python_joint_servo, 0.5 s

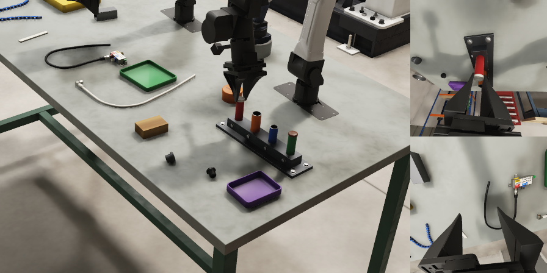R joints 0 25 74 81 88 3, 398 -293 118, -1 3 -100, 5 100 3, 75. L joints 1 -8 117 66 112 75, 307 320 96, 9 38 -92, -97 26 1, 21. Camera 1230 1430 941, -50 -67 -56, -82 57 5
right.servo_j([0.001, 0.445, 1.293, 1.416, 1.543, 0.051])
right.gripper.move(0.075)
left.servo_j([0.025, -0.140, 2.042, 1.148, 1.963, 1.316])
left.gripper.move(0.021)

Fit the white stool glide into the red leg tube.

left.servo_j([0.027, -0.140, 2.019, 1.155, 1.975, 1.344])
left.gripper.move(0.044)
